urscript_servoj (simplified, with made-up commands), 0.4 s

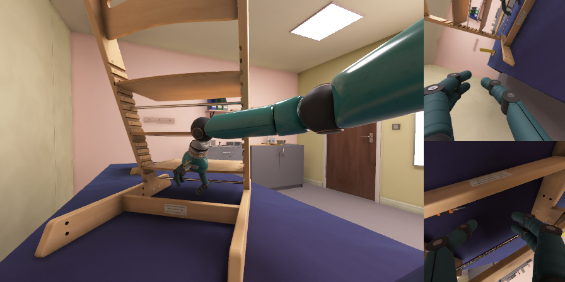R joints 88 56 -64 66 62 -59 1, 744 -311 108, 54 -6 -84, 71 58 41, 60, tips 0 -39 145, 12 38 147, -12 38 147. L joints 1 60 -10 143 163 25 -98, 438 207 182, 89 -43 -11, -23 -23 -94, 18, tips 0 -15 144, 12 -47 147, -12 -51 147. Torso joints 420. Base. Head -32 1. Camera 178 -48 283, 85 -53 -3, -53 -85 0
right: servoj([1.5364, 0.9790, -1.1217, 1.1452, 1.0862, -1.0221, 0.0157])
right: rq_move(135)
right: set_thumb([0.000, -0.039, 0.145])
right: set_index([0.012, 0.038, 0.147])
right: set_middle([-0.012, 0.038, 0.147])
left: servoj([0.0153, 1.0410, -0.1795, 2.5000, 2.8515, 0.4444, -1.7078])
left: rq_move(219)
left: set_thumb([0.000, -0.015, 0.144])
left: set_index([0.012, -0.047, 0.147])
left: set_middle([-0.012, -0.051, 0.147])
set_torso([0.420])
set_base([0.000, 0.000, 0.0000])
set_head([-0.5621, 0.0250])

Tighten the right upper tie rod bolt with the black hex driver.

right: servoj([1.4917, 0.9344, -1.0596, 0.9725, 1.2756, -0.9722, -0.2185])
right: rq_move(134)
left: rq_move(220)
left: set_index([0.012, -0.047, 0.146])
left: set_middle([-0.012, -0.052, 0.146])
set_head([-0.5601, 0.0251])
